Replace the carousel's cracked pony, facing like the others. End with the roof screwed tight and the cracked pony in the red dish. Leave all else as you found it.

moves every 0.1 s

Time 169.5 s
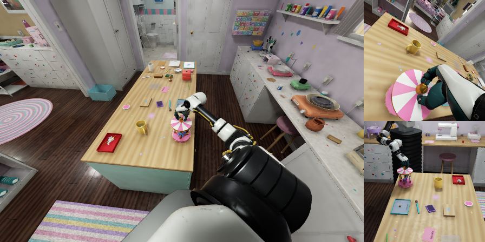C547 R499653396501600501413501549032t515523624i524570625m506570625r490540566l479539559e559609317 E456547

R500500500499455501500t500504500i500497500m500495500
R499500500499455501500
R498499499499458501500t500504500m500495500
R498499499500474501500t500504500i500497500m500495500
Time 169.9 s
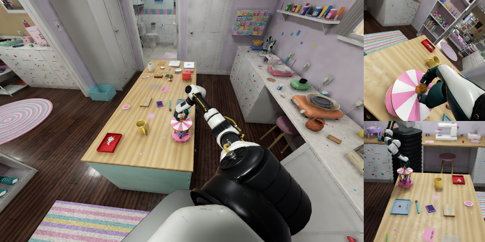C547 R498652396500600500401500484024t515527624i524567625m506565625r490540566l479539559e546604326 E456547

R499499498500492500500i500497501m500495500
R500500498500502499500t500499500m500495500
R501500499500508499500i500496500m500501500
R501501500500523500500i500494500
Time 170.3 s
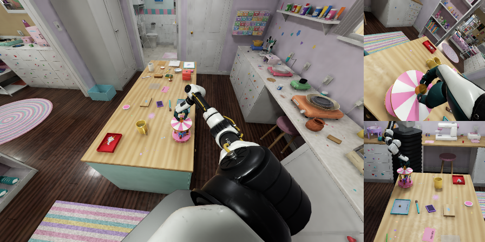C547 R498652396500600500401500489023t514526624i524564626m506564626r490540566l479539559e544604327 E456547

R501501499500538500500t501502500i500499500m500498499
R501501498500546500500t501509498i499496498m500494498r500500499
R500501499501546500500t502516496i498493497m500490497r500500497l500500498
R500501500501545500500t502520494i498489496m499487495
